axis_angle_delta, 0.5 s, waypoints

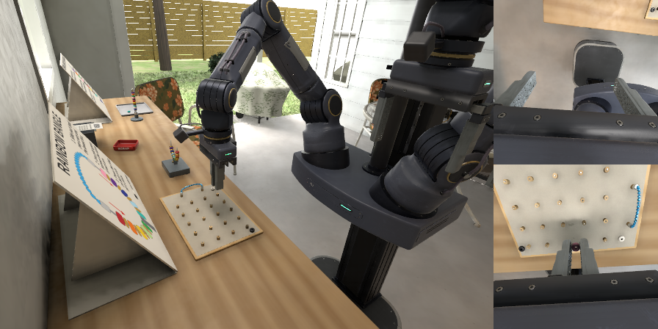R 498 -108 92, 0 0 -100, 0 -100 0, 12. L 341 244 305, 0 0 -100, 0 -100 0, 110. Base. Camera 765 431 466, -49 -74 -47, -85 53 5

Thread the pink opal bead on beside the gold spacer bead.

right position: 1.0 -11.9 2.1; rotation: -0.88 0.47 -0.03 0.2; gripper: 0.0
left position: 0.0 0.0 0.0; rotation: 0.81 -0.58 0.00 0.1
base: 0.0 0.0 0.0
